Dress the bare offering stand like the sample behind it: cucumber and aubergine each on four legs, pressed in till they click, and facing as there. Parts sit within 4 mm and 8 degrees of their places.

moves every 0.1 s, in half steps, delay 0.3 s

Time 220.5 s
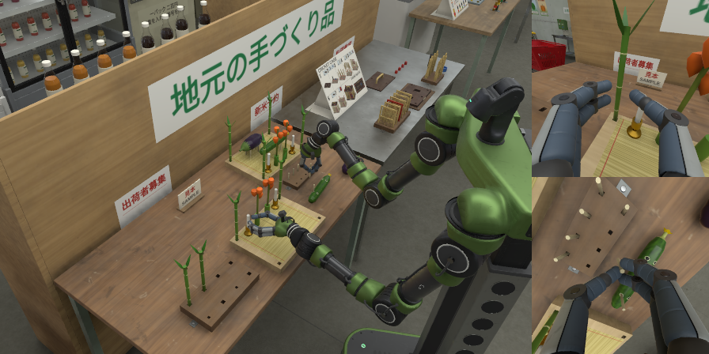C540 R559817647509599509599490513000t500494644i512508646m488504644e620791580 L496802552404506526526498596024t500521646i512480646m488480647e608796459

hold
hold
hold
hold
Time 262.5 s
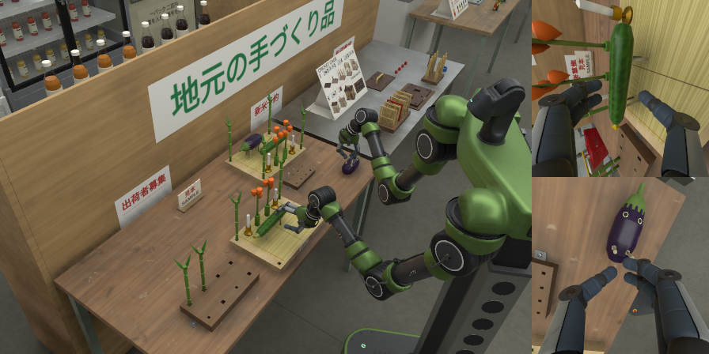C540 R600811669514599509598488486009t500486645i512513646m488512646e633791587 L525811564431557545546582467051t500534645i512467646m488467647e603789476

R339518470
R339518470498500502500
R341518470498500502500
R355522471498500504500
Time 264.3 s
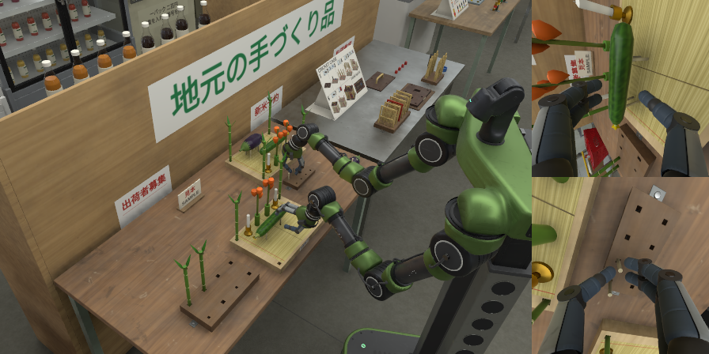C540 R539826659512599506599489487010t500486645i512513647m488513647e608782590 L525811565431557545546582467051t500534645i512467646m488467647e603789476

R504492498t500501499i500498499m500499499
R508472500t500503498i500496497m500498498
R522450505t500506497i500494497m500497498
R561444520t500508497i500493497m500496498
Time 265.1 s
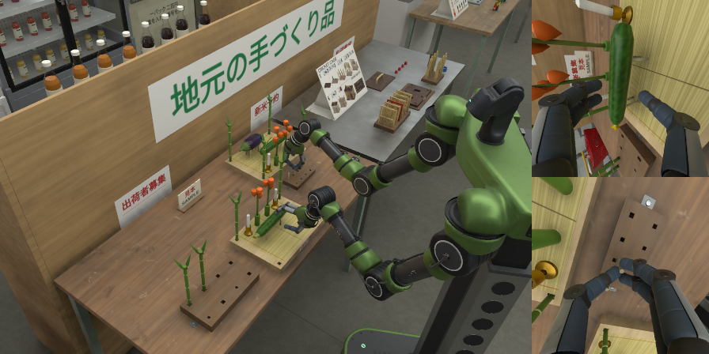C540 R542820661511599506599489487000t500493645i512508647m488504645e609782591 L525811565431557545546582467051t500534645i512467646m488467647e603789476

R656472552
R656472552
R656472552
R654472552
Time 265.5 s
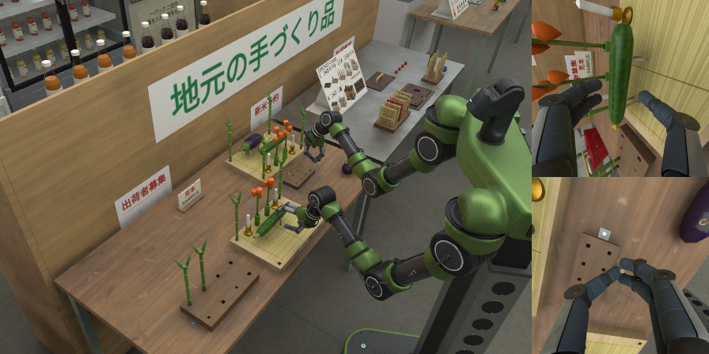C540 R567815669511599506599490486000t500493644i512508647m488503645e619785592 L525811565431557545546582466051t500534645i512467646m488467647e603789476

R646474549
R618486540
R585500527
R547506514
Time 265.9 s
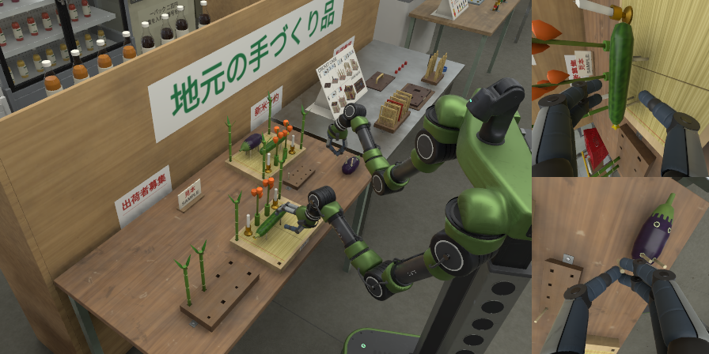C540 R593811678511599506599490487000t500493644i512508647m488503645e629786596 L525811565431557545546582467051t500534645i512467646m488467647e603789476

R522504505i500491496
hold
hold
hold
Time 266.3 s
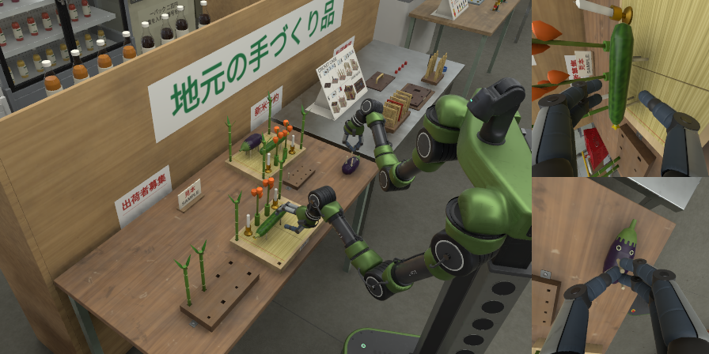C540 R609810684511599506599490487000t500493644i512508647m488503645e635785599 L525811565431557545546582467051t500534645i512467646m488467647e603789476

R500506508504500496500
R501514516506500492500
R499516518506500492500
R498512512
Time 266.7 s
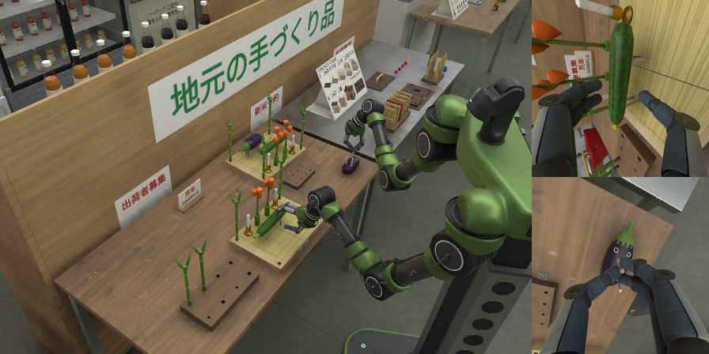C540 R610810684512599506599489487000t500493644i512507647m488503645e636785599 L525811565431557545546582467051t500534645i512467646m488467647e603789476

R500510504
R502512500
R504516498
R502518498t500504498i500493497
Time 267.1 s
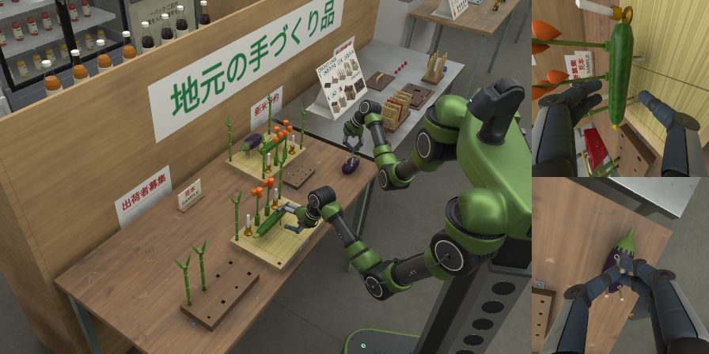C540 R610813687516598508598486486000t500493644i512507647m488503645e635784600 L525811565431557545546582466051t500534645i512467646m488467647e603789476

R502516498t500501500i500498499m500499500
R500512498t500499500i500501500m500501500
R502506498t500498500i500502500m500503500
R502502498t500497500i500503500m500504500
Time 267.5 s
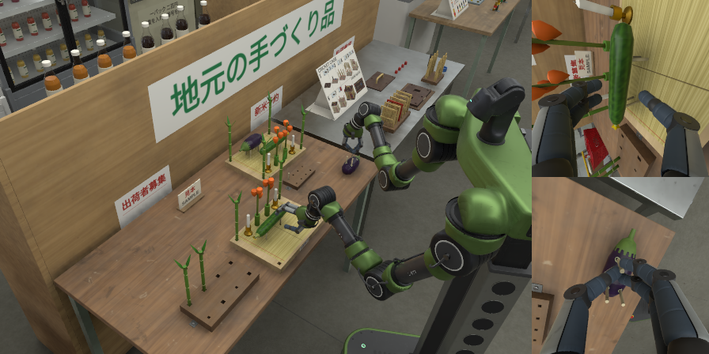C540 R610815687516598509598486486000t500493644i512507647m488503645e635785599 L525811565431557545546582467051t500534645i512467646m488467647e603789476

Rt500496500i500504500m500505500
hold
Rm500505501
Rt500498500m500504501
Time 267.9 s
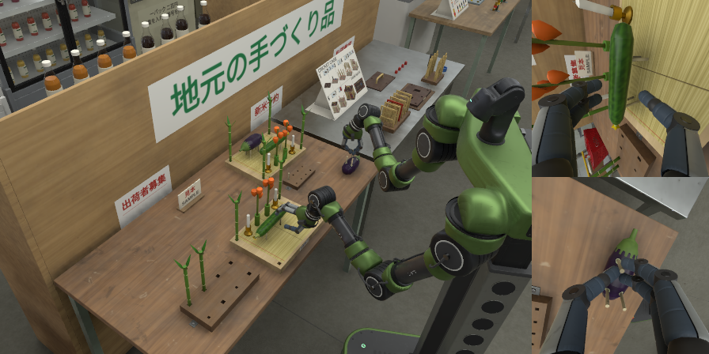C540 R610817687516598509598486486000t500491645i512510647m488505645e635785599 L525811565431557545546582467051t500534645i512467646m488467647e603789476

R502490498m500504501
R502472496
R500460496t500504501i500494500m500497501
R500466496t500504501m500497501
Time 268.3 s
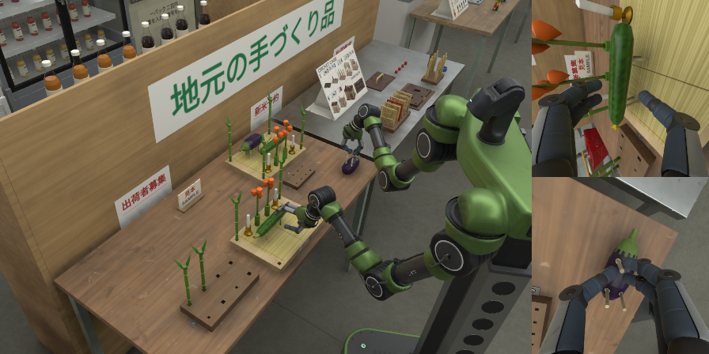C540 R610817687516598509598486486007t500488645i512513647m488510645e635785599 L525811565431557545546582467051t500534645i512467646m488467647e603789476

Rt500504500i500494499m500496500
Rt500505500i500494499m500495500
Rt500502499i500498499m500499499
R502500498t500506497i500495498m500496498
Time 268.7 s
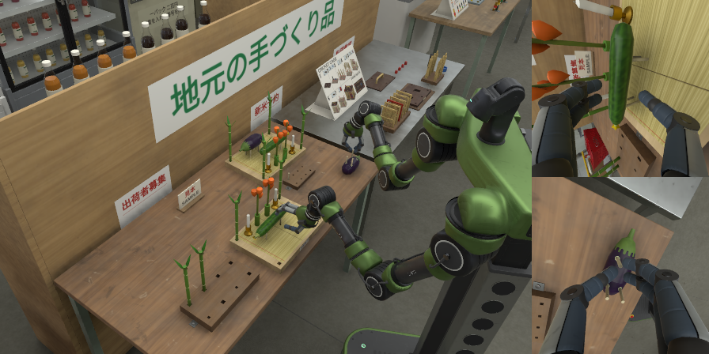C540 R610812687516598509598486486002t500490646i512509647m488510647e634784600 L525811565431557545546582467051t500534645i512467646m488467647e603789476

R502502496t500511494i500491496m500492496
R502504496t500515493i500488495m500488495
R502504496t500511495i500490496m500491497
R502506498t500504499i500496499m500497500
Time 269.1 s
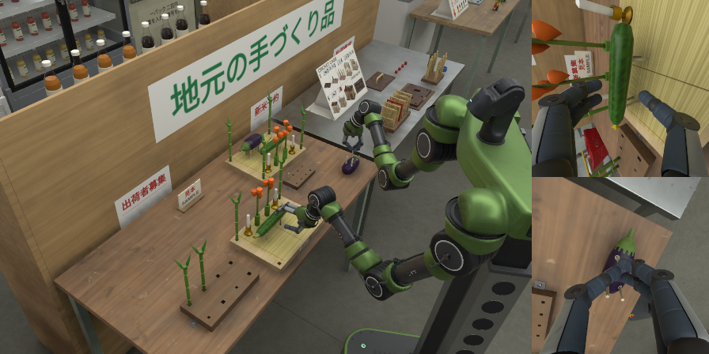C540 R610812687516598509598486486000t500493645i512505646m488507646e634784600 L525811565431557545546582467051t500534645i512467646m488467647e603789476

R502512496t500498501i500500501m500501501
R502522494i500501500
R504528492
R504528492i500501501
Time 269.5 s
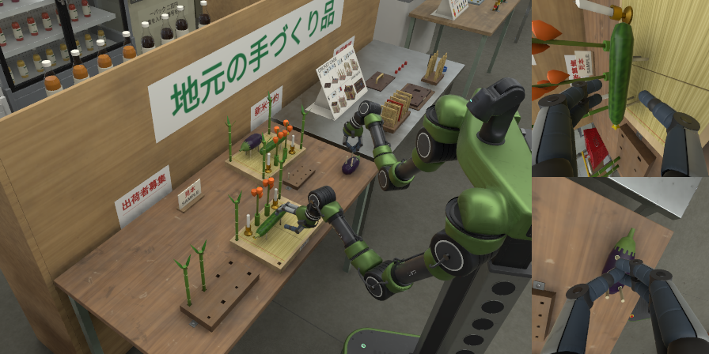C540 R610813687516598509598486486000t500496644i512503645m488504646e635785599 L525811564431557545546582467051t500534645i512467646m488467647e603789476

Rt500502499i500501502m500499499
Rt500509496i500496500m500494497
Rt500514493i500492498m500490495
hold
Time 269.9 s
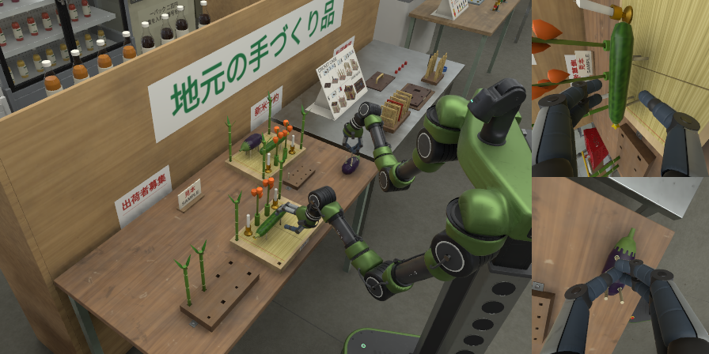C540 R610814686515598510598486486000t500494644i512501643m488504646e635785599 L525811564431557546546582467051t500534645i512467646m488467647e603789476

R502522494
R502514496
R502502498
R502492500t500509496i500495500m500496498
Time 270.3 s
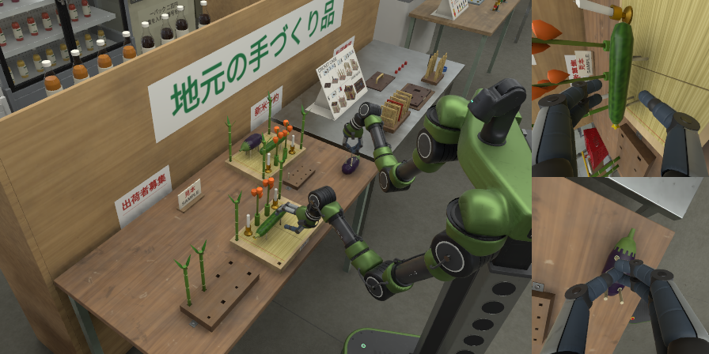C540 R610814686515598511598486486000t500495644i512501643m488502644e635785598 L525811564431557546546582467051t500534645i512467646m488467647e602789477

R500482498t500499499i500504501m500504500
R484480489t500491502i500511503m500511502
R459480475t500489502i500512502m500511502 L502496496
R420490457
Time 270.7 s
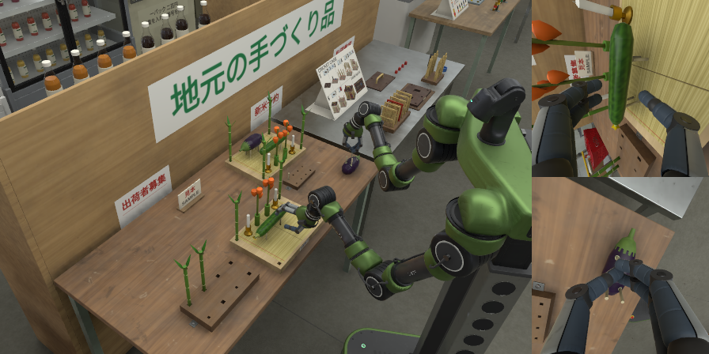C540 R610813687516598509598486486000t500496644i512502644m488502645e635785599 L525811565431557545546582466051t500534645i512467646m488467647e602789477

R388502442498500502500
R363510433
R353516427
R351516427498500504500
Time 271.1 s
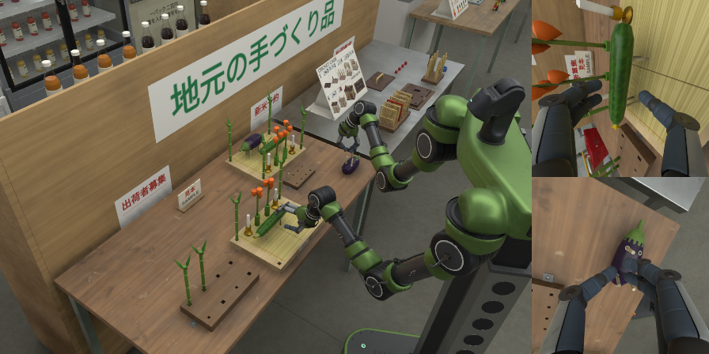C540 R601811683516598509598486486010t500486645i512513646m488513646e632785598 L525811564431557545546582467051t500534645i512467646m488467647e603789476

R351514425
R351514425498500504500
R351514423
R351514425498500504500
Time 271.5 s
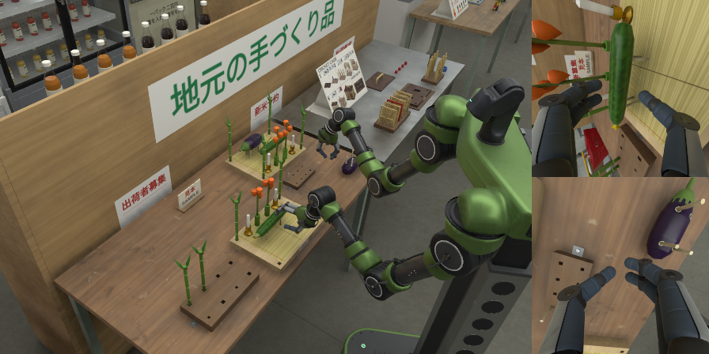C540 R576814671515599507598487486012t500485646i512514647m488514647e624786593 L525811565431557545546582466051t500534645i512467646m488467647e603789476

R353516425
R372522435498500504500
R398530448
R439540466
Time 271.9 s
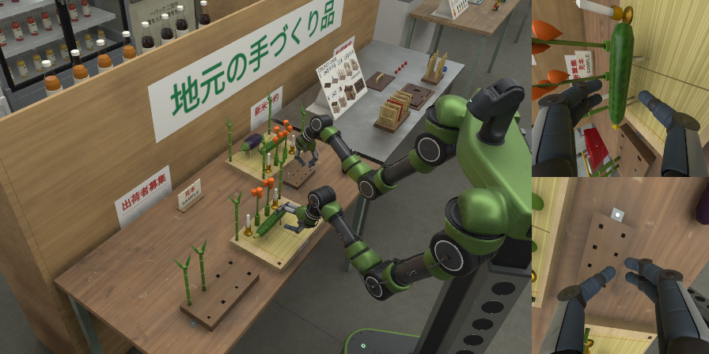C540 R548817658513599506598488486012t500485646i512514647m488514647e611784588 L525811565431557545546582467051t500534645i512467646m488467647e603789476

R471544483
R492534492
R500520498
hold
